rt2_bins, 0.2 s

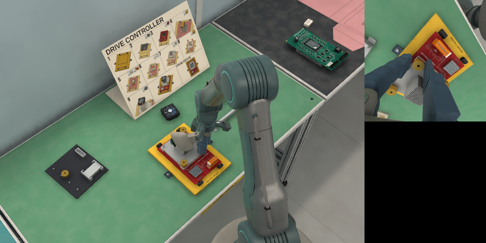R 446 -152 51, -5 9 -100, -53 84 10, 31. Base. Camera -120 407 1273, 46 -38 -80, -63 -78 1

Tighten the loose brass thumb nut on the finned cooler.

0 125 126 128 128 127 187 167 128 128 128
